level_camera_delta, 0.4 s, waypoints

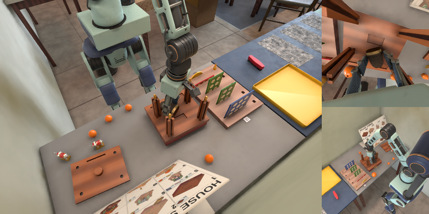R 19 571 411, -9 100 4, -51 -1 -86, 58. Base. Camera 629, -3 81 58, 100 4 0

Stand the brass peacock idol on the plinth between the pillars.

R500500500500501500461
